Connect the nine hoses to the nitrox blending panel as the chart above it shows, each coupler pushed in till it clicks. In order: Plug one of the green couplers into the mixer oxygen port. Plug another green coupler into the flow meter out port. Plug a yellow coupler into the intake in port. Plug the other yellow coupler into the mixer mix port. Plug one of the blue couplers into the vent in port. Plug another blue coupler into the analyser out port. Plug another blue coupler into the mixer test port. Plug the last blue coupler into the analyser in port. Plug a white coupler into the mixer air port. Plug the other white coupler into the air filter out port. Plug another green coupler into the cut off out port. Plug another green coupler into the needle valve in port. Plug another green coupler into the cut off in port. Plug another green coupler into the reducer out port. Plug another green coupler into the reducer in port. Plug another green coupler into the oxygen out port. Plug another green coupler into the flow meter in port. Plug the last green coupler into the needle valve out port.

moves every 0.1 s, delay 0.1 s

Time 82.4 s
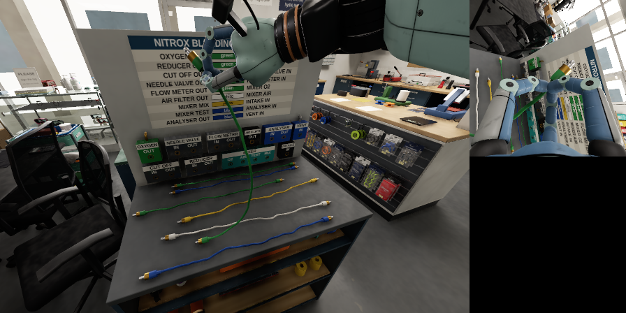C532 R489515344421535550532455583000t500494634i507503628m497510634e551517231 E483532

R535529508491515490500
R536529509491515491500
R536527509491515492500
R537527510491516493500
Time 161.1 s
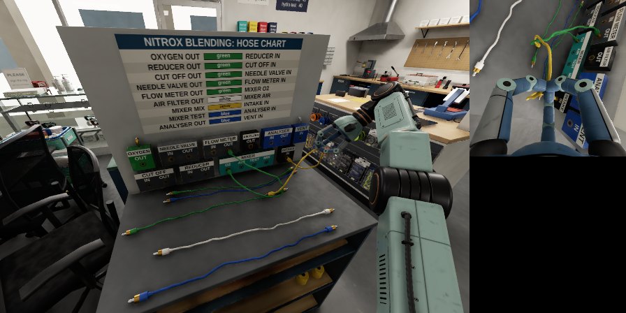C532 R581582397434575510476467591000t500491634i504501633m495505634e586564317 E483532

hold
hold
B500499500
B500495500
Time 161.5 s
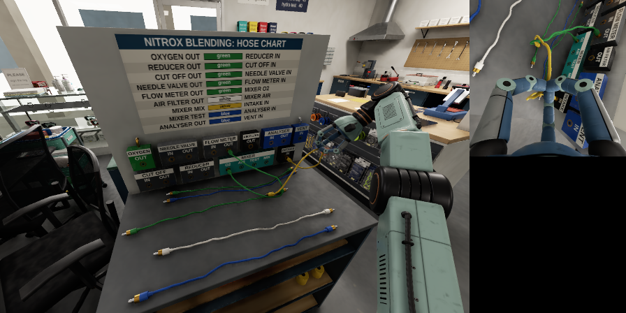C532 R581582397434575510476467591000t500491634i504501634m495505634e586564317 E483532

B500489501
B499481502
B499474502
B500470502
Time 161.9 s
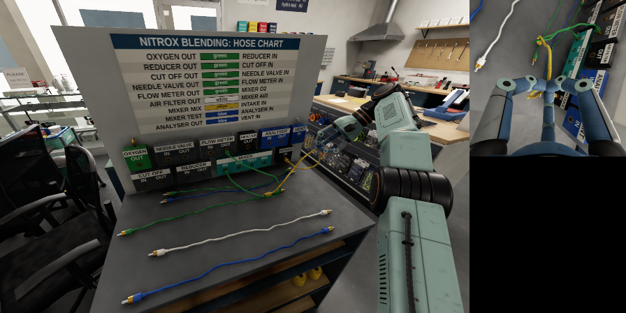C532 R581582397435575510476467591000t500491634i504501634m495505634e585564317 E483532

B500468503
B500467503
B500468503
B500470502
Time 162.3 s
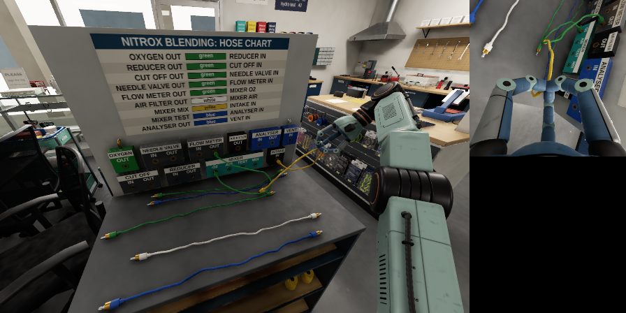C532 R581582397434575510476467591000t500491634i504501634m495505634e586564317 E483532

B500474502
B500480502
B500487501
B500494501
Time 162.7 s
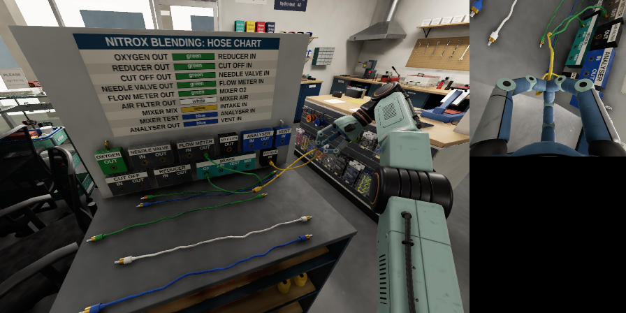C532 R581582397434575510476467591000t500491634i504501634m495505634e585564317 E483532

Rt500511492i486494488m515489487
Rt500513490i483492485m517488484
Rt500515488i481491482m519486481
R501500500t500517486i479490479m521485478
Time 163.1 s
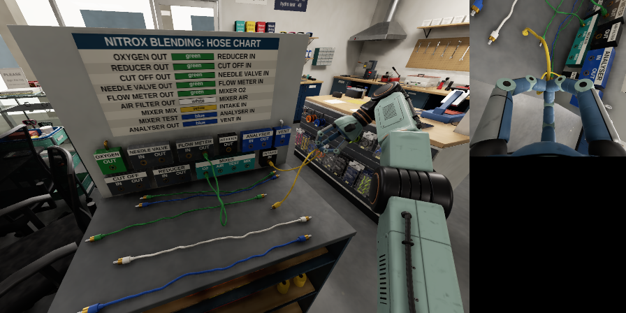C532 R581582397434575510476467591000t500491634i504500634m495505634e586564317 E483532

Rt500518484i477489476m523484475
Rt500520483i476488473m524483472
hold
hold
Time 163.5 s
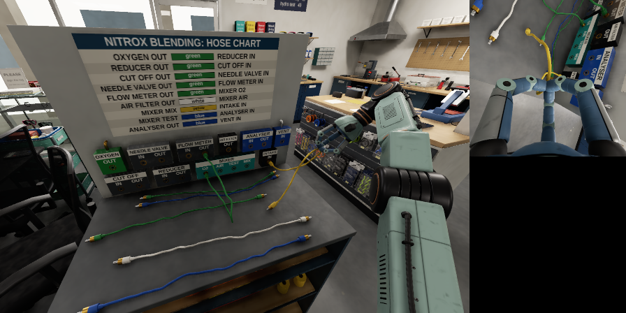C532 R581582397434575510476467591000t500491634i504501633m495505634e586565317 E483532

hold
hold
hold
hold
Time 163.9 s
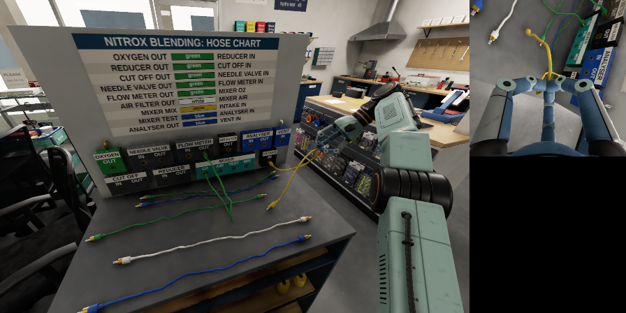C532 R581582397434575510476467591000t500491634i504501633m495505634e586565317 E483532

R503506498
R506513496500499499500
R508520494500499498500
R510526494500499497500
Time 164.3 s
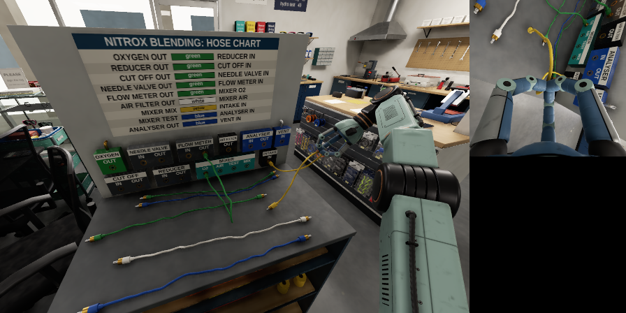C532 R583587395435576509474467591000t500491634i504501633m495505634e584559314 E483532

R512531492499499497500
R512533491499498497500
R512534490500497496500
R510534490500496496500
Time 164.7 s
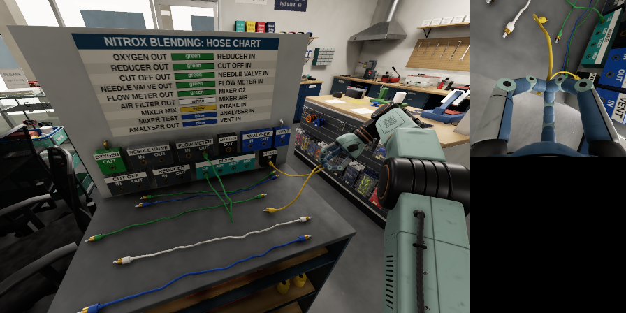C532 R588602391438578507470469590000t500491634i504501633m495505634e583555312 E483532

R508535489500496495500
R507535489499495495500
R505534488499494495500
R503536489500493495500
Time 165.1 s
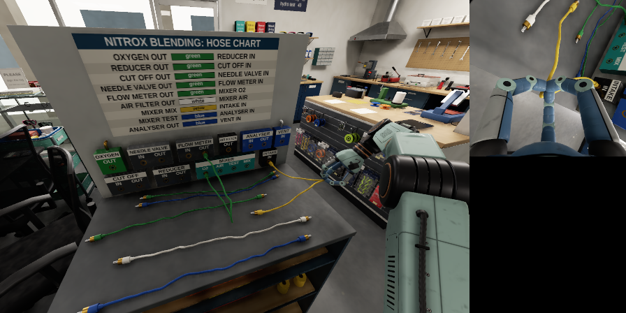C532 R591617386443582502462471588000t500491634i504501633m495505634e583554311 E483532

R501535491500494495500
R500536492500496496500
R500532494
R499525496
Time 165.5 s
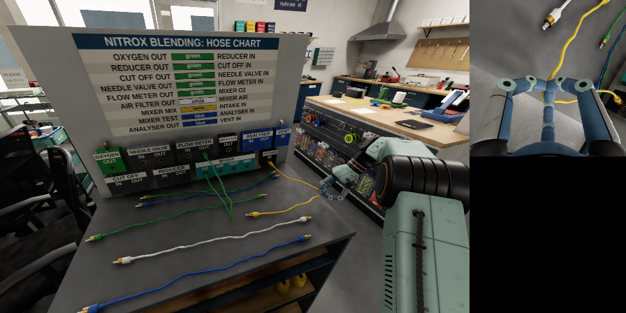C532 R592632382447585499455473585000t500491634i504501633m495505634e582555312 E483532

R499518498t500518484i477489476m523484475
R499512499t500515488i481491482m519486481
R500507499t500511492i486493488m514489487
Rt500510492i486494489m514489488
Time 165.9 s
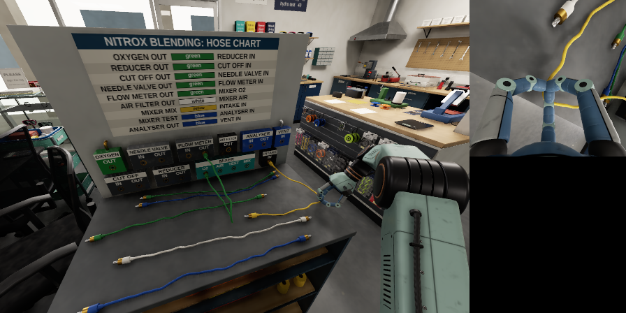C532 R591638382447585499455473585000t500491634i504501634m495506634e582555313 E483532

hold
hold
R500500500499500500500t500508493i489496490m511491489
Rt500498497i502503496m499498495
Rt500486500i516511499m485506498
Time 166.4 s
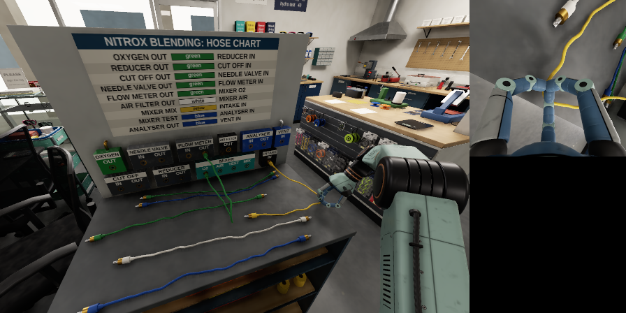C532 R591638382447585498455474585000t500490633i505501632m495505633e582556313 E483532

Rt500482500i520514500m480509499
Rt500485501
hold
R500498500t500498499
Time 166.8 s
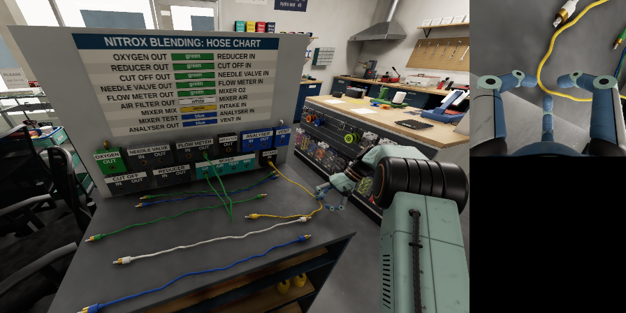C532 R591638382447585498455474585040t500472633i524514632m476514632e582556313 E483532

R500496500
R501492500
R503486500
R506479500
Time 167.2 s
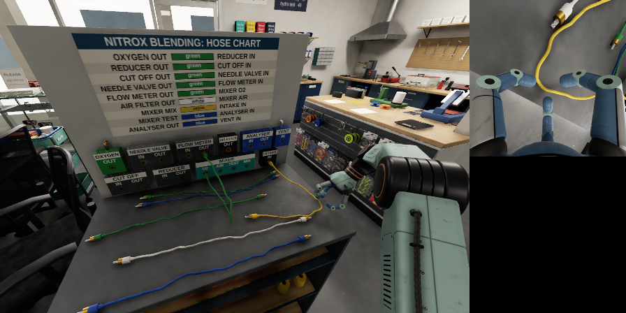C532 R592635382447585498455474585042t500472632i525515633m475514633e582555312 E483532

R508473500
R510472500
R510476501
R507486501
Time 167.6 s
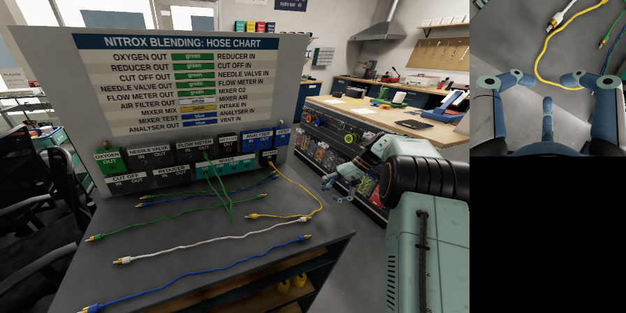C532 R596624382447585498455474585042t500472632i525515633m475514633e583554311 E483532

R503495500
hold
hold
R505492500t500502500
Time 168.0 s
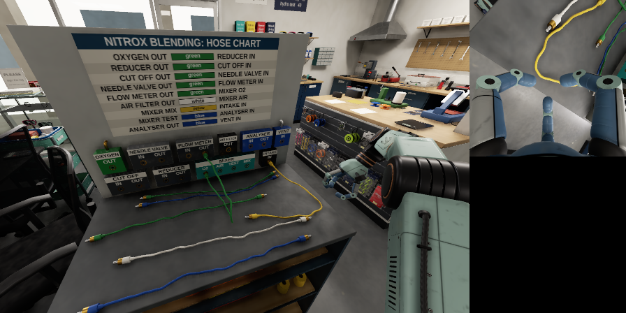C532 R597622382447585498455474585042t500472632i525515633m475514633e584554311 E483532

R509483500t500505499i496498498m504498498
R507475499t500502500i497498500m503498500
R499473497t500504499i495497498m505497498
R480484494500499500500t500508497i490494495m510494495
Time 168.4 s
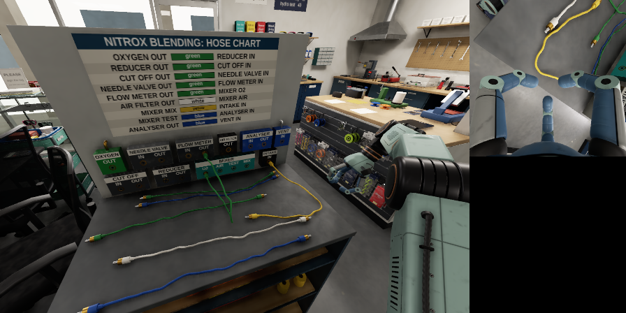C532 R599613381447585498455474585034t500475632i522513632m478513632e585553310 E483532

R460499491t500501500i498499500m502499500
R451507490500499500500t500496502i503502503m497502503
R450509490500498500500
R450509490t500497501
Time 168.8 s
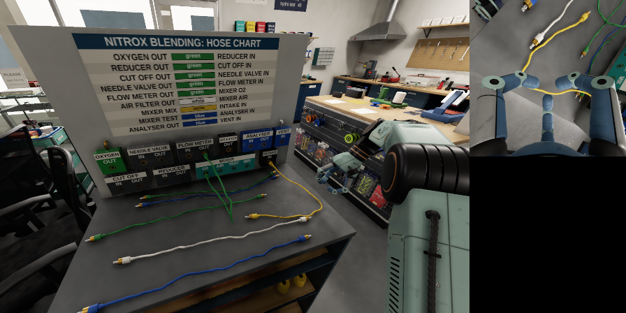C532 R582614378447585497453474584031t500476632i520512632m480512632e576545306 E483532

R451509490500498499500i502501500
R451509490
R451508490500498500500
R451508490
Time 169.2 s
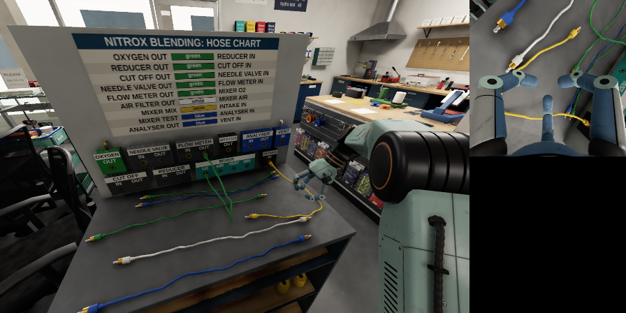C532 R561618373448585496451474583035t500474633i522513632m478513633e564537300 E483532

R452509490500499500500
R452513491500499500500
R454517492500499500500
R465521494
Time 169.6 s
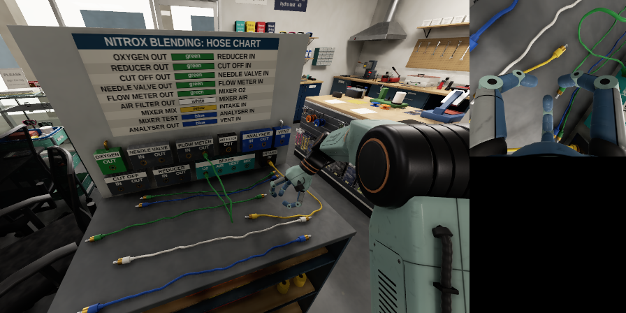C532 R537624369449586495449474582036t500474633i522513632m478513633e554533295 E483532

R476523497
R485520499
R491515499
R496508499
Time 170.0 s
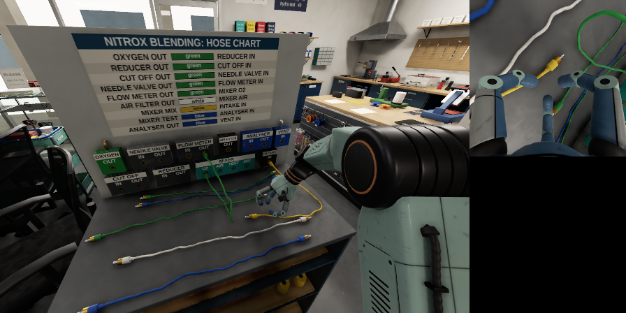C532 R530633368449586495449474582036t500474633i522513632m478513633e552534297 E483532

R499502500
hold
hold
R492505497500497501500
R484510493501495501500
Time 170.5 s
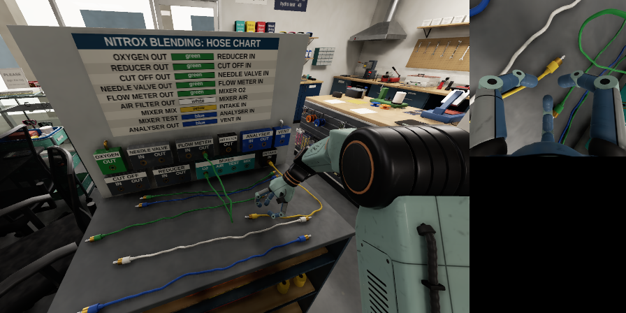C532 R528634367448585494448474581036t500474633i522513632m478513633e551534298 E483532

R484515494501496501500
R489517497500498501500
R494517499
R497513499
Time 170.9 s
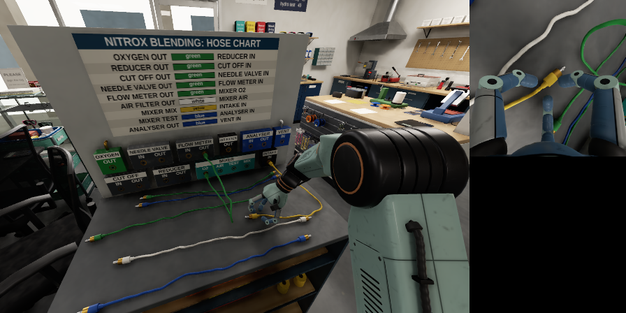C532 R523641365448585492445473579036t500474633i522513632m478513633e550536300 E483532

R499506499
R500502500
hold
Rm499500500
Rt500505501i496498500m504497500
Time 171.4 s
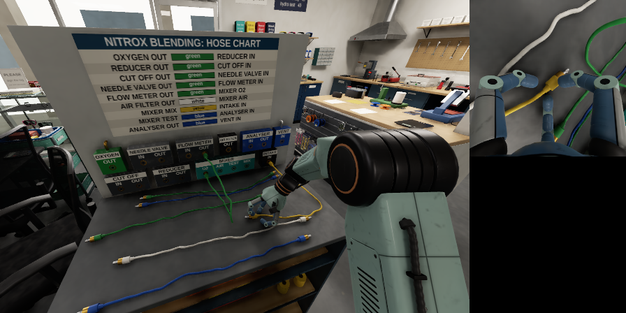C532 R523642365448585492445474579035t500475632i522513632m478513633e549537301 E483532

hold
Rt500505500i496498500m505497500
Rt500504500i496497500m505497500
Ri500499500m505498500
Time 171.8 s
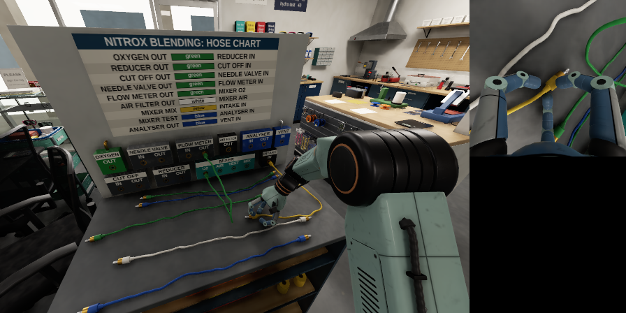C532 R523642365448585492445473579024t500480633i519511632m483509633e549537301 E483532

Rt500503500i501500500m505497500
Rt500504500m505497500
Rt500504500m505497500
Rt500504500m500500499
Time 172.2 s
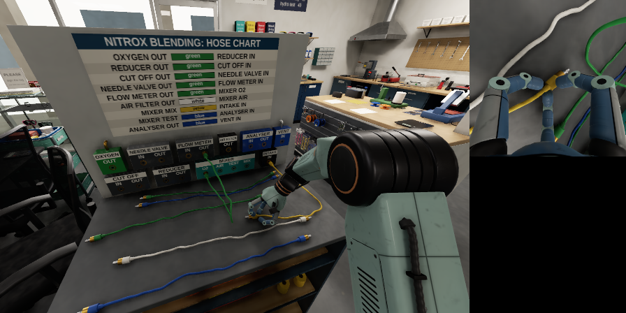C532 R523642365448585492445473579019t500484633i520511632m488507633e549537301 E483532

Rt500504499i500501500
Rt500502500
Rt500502498i495497498m506496497
Ri495497498
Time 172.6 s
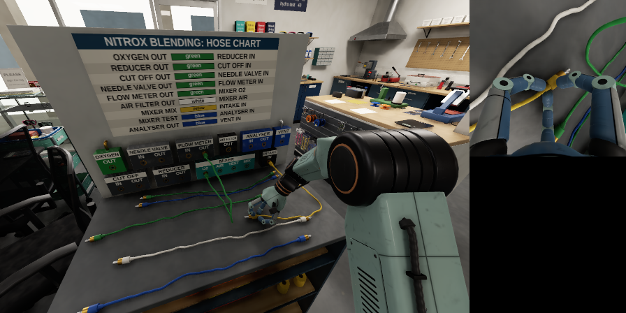C532 R523642365447585493445473579016t500488632i520511632m489506632e550537301 E483532

hold
Rm505497498
Rt500502498
Rt500503498
R501499500
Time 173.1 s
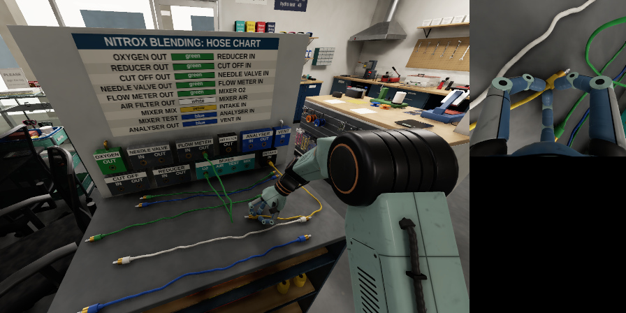C532 R523642365447585493445473579013t500487632i517509630m491505632e550537301 E483532

R504491500i498499500
R509480501t500503498i497499499m506497496
R513472502501503500500t500504498i497499499
R514469502501508500500i497498499m507496496
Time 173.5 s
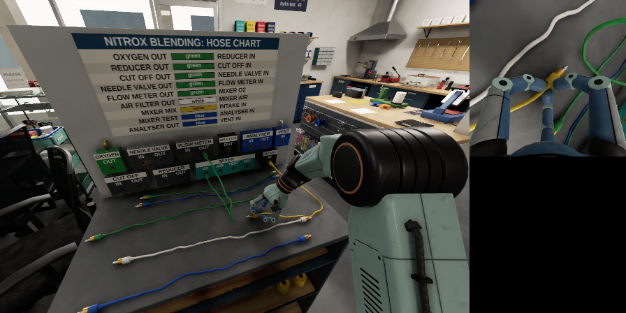C532 R525637366447585493446473579011t500488632i515509630m491505632e551534298 E483532

R512470504500513499500t500505497i497498499m508495495
R509476507499517499500t500506497i496498498m509495494
R504483511499519499500t500507496i496498498m510494493
R501488514500519499500i495497498m511493492
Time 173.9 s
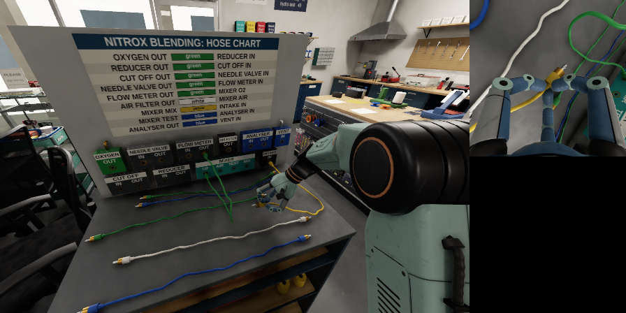C532 R530625368448585504464473589008t500489632i513507629m492506633e551529290 E483532

R498492516500519499500t500508495i495497498m511492491
R497495517500520499500t500509495i496498499m512491491
R497497517500519499500t500509494i497498499m513491490
R498498517500519499500t500510494i497498499m514490489
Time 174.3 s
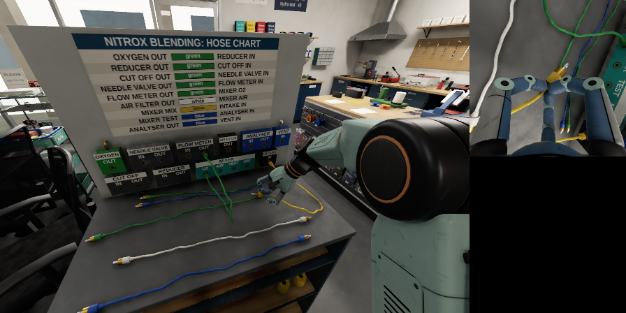C532 R530622375452586517487474596004t500490632i508505627m493507633e550528288 E483532

R498499517500519499500t500511493i496498498m514489488
R497499516500519499500i495498498m515488487
R497500516500520499500t500512492i494497497m516487486
R497501516500519499500t500512491i494497496m517486485
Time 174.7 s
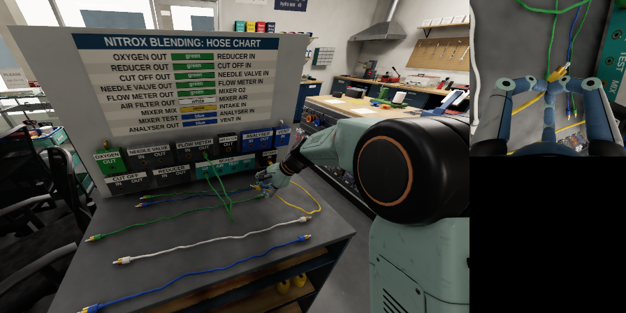C532 R529622383461587530518475595002t500491633i507503627m494508634e548528287 E483532

R497502517500519500500t500513491i493496495m518486484
R497503517500519500500t500514490i492496494m518485483
R497504517499520499500i491496494m518485482
R497505517499520499500t500515489i491496493m519484481
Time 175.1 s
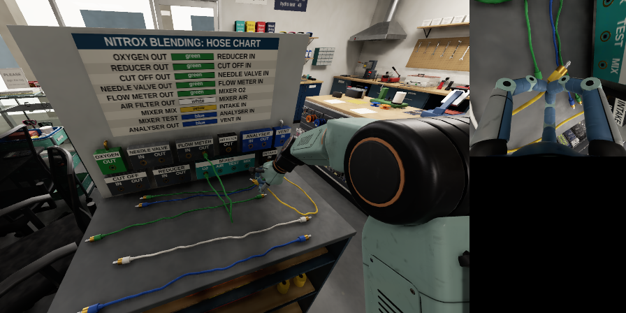C532 R528622390470587538541475588001t500492633i507503628m495508634e547528289 E483532

R496507518500520499500
R495507519500520500500
R494506522500520500500t500516487i488494491m520482478
R493506524499518499500t500515488i490495492m519483480
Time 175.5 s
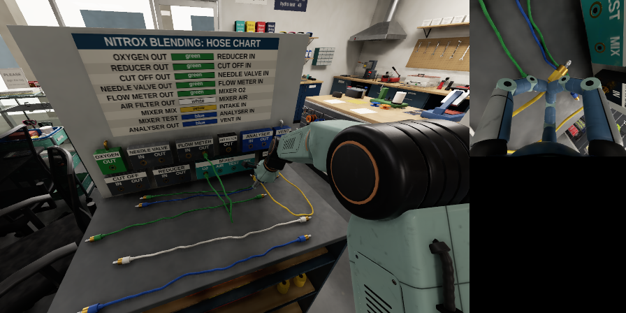C532 R526626399484588545567476570001t500492633i507503628m495509635e543533295 E483532

R491507526499514500500i489495492m519483479
R491506526500509500500i490495492m519483480
R494505522501505500500t500515489i490495493
R495504516
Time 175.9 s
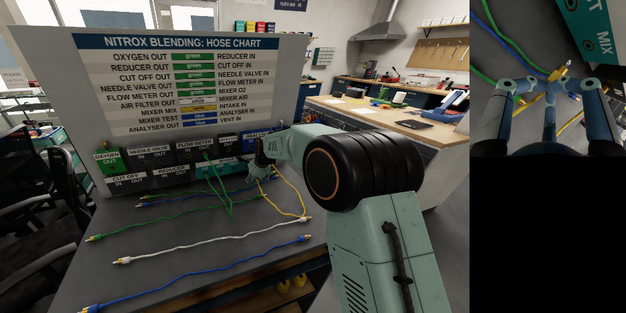C532 R523628410493589545578477558001t500492633i507503628m496509635e540540303 E483532

R497502509
hold
Rt500515488m519483480
Ri489495492
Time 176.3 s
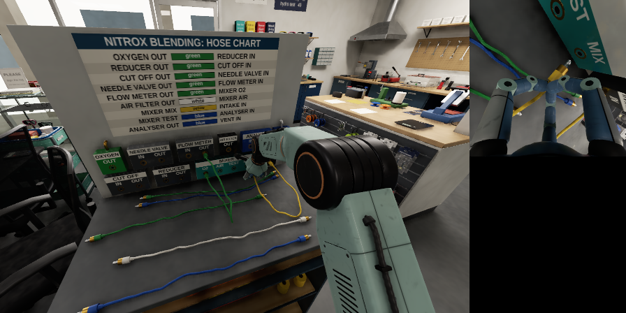C532 R522629414493589546579477557001t500492634i507503628m496509635e539542305 E483532

hold
R499499502499501500500
R498499505498502500500
R498499506498502499500
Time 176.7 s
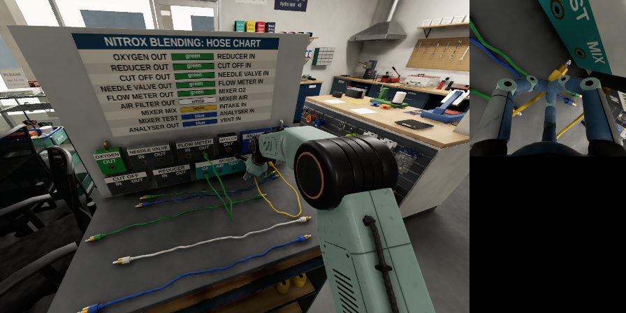C532 R522629414493589545580477556001t500492634i507503628m496509635e539543306 E483532

R498499506499503499500
R498499505498503500500
R499499505498503500500
R499498506
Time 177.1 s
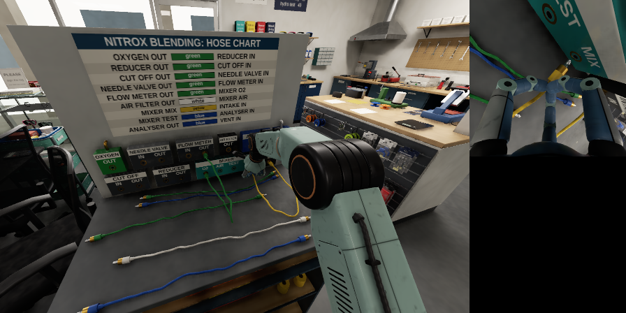C532 R521628417496590543582478553001t500492634i507503628m496509635e538545309 E483532

R498499505
R498500505
R498500505
R499500505
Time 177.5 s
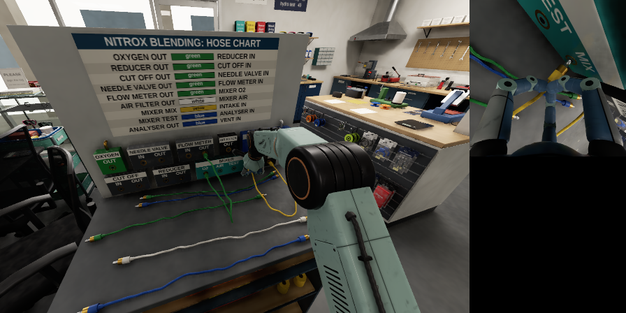C532 R520628419496590543582478553001t500492634i507503628m496509635e538547311 E483532

R499500506
R498500506t500516488i488494491m520482479
R498501507t500518486i487493489m522481476
R498500507t500519483i485492486m523480472
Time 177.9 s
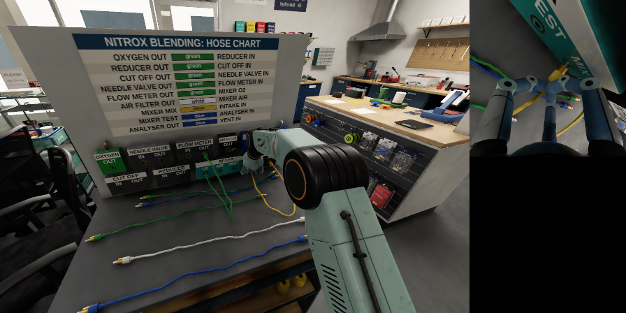C532 R520628421496590543582478553000t500492634i507503628m496509635e537549312 E483532

R498500507t500520482i484492485m524480470
R497500509
R497501510
R497501510
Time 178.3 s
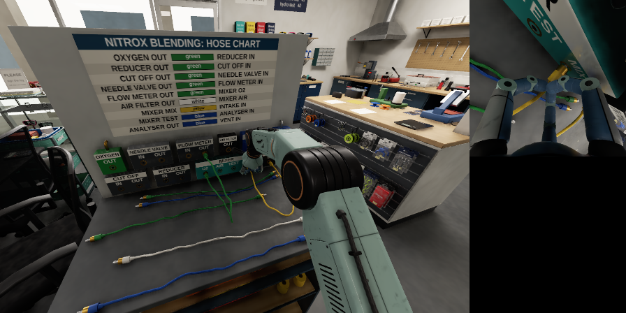C532 R519628423496591542582479553000t500492634i507503628m496508635e537551314 E483532

hold
Ri484492486
hold
hold
R499500504500500500500t500519484i486493488m524482473
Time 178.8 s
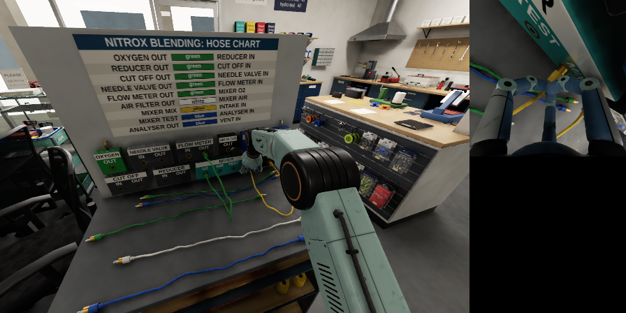C532 R519628424496591542582479553000t500492634i506503628m496508635e537551315 E483532

R500500500t500508491i495498495m512489484
R500500499t500491497i509506502m493500495
R501500498t500483500i515510505m483506498
R501500496t500481502i516510506m481507499
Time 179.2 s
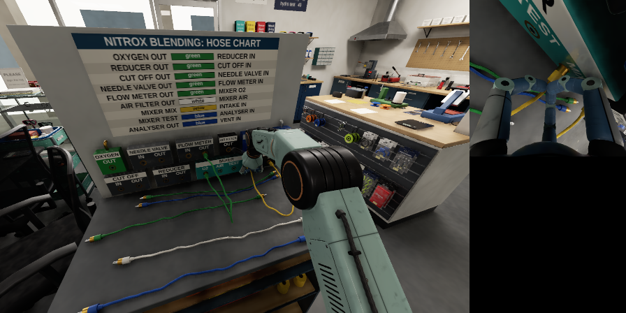C532 R519629422496591542582479553006t500488631i509504627m493508631e537550313 E483532

R501499496t500489501i515509505m486504501
R502499495t500497499i511507503m494501500
R502497494t500501499i508505502
R503493492i501501500
